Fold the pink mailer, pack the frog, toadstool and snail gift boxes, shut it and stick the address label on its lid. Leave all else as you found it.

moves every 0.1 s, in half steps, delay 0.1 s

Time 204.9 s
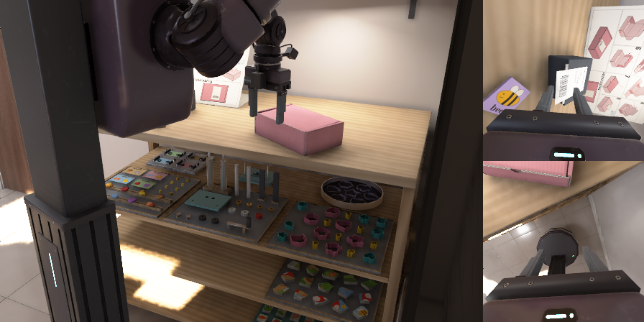C525 R513598524500600500573500432075e538490463 L429612636529571564529430565038e340536568

L504504502
hold
hold
L498496498500500500462
hold
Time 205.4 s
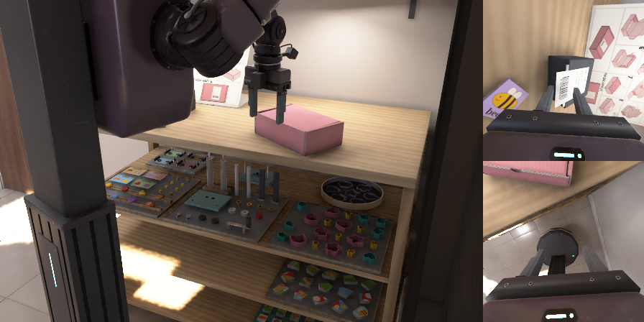C525 R513598523500600500573500432075e538490463 L430613636528571564529430565038e341536568

L500498498
hold
hold
L504494506502500498500
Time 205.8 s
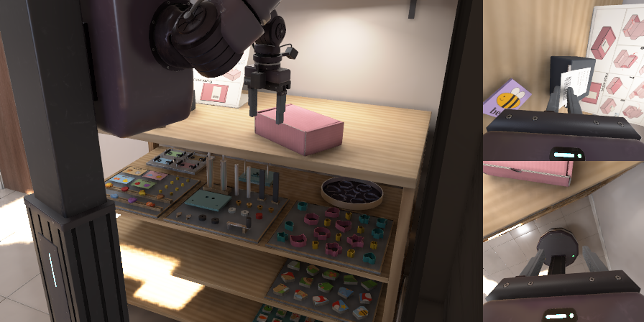C525 R512598523500600500573500432075e538490463 L429612635528571565529429565005e340536568

hold
hold
hold
hold
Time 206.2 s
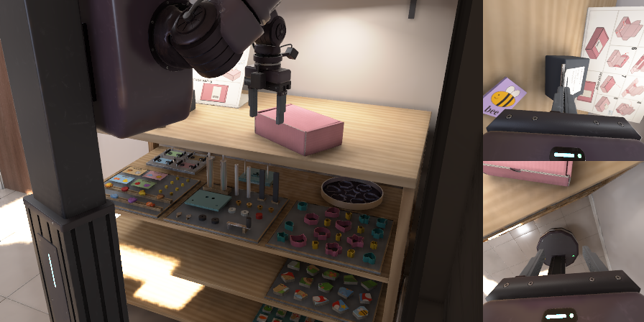C525 R513598523500600500573500432075e538490463 L430610636529569566528427563001e340536568

R530506509508504504460e529528475 L502512500
R561512521514506509460e554558453 L504502504
R578510534517508513460e552566453 L506486506
R582504548519510513500e542564462 L507464512
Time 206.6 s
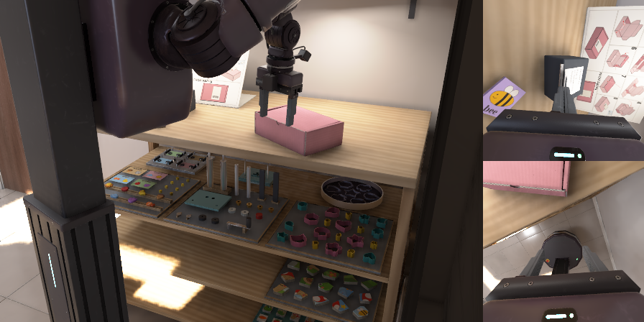C525 R524600528494599509570511430075e547500456 L430609637528571564529429565000e340536568

R583500556521510511500 L513444523
R581500556521510511460 L511444523
R581498556521510513460 L511432525
R581498556521510513464 L513426519
